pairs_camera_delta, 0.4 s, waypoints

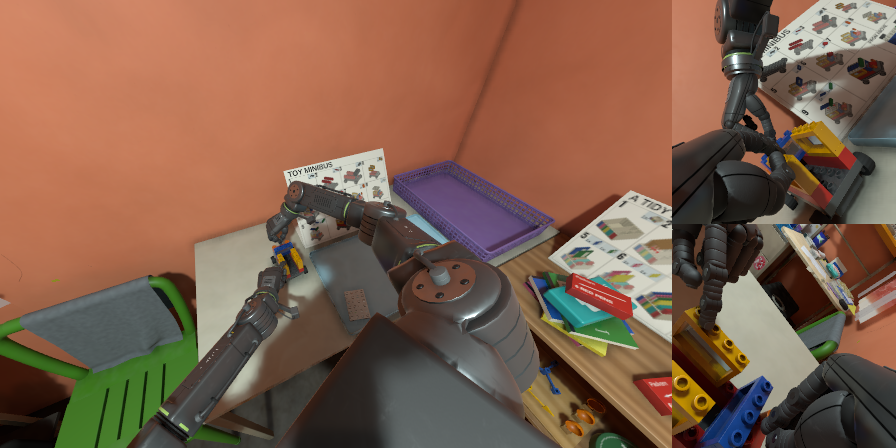R -196 59 781, -9 64 77, -86 34 -38, 0, tips 11 35 104, 20 39 105, 5 41 105, -8 34 51, -18 33 46. L -171 173 693, -3 31 95, 5 95 -30, 0, tips 28 -66 79, 24 -92 102, 4 -34 54, -8 -32 49, -18 -31 46. Base. Head -50 44. Camera 1426, 0 -72 -69

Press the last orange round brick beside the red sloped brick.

R: position x=+0 y=-4 z=-3 rotation rx=-0.1 ry=+0.0 rz=+0.0 grip=+1 thumb thumb_x=+0 thumb_y=+5 thumb_z=-2 index index_x=+0 index_y=+2 index_z=+1 middle middle_x=+0 middle_y=-2 middle_z=-1 ring ring_x=+0 ring_y=+0 ring_z=+0 little little_x=+0 little_y=+0 little_z=+0 | L: position x=-2 y=+2 z=+2 rotation rx=-0.6 ry=-0.2 rz=-0.1 thumb thumb_x=+0 thumb_y=+0 thumb_z=+1 index index_x=-1 index_y=+8 index_z=+3 middle middle_x=+0 middle_y=+0 middle_z=+0 ring ring_x=+0 ring_y=+0 ring_z=+0 little little_x=+0 little_y=+0 little_z=+0 | base forward=+0 left=+0 turn_left=+0.0
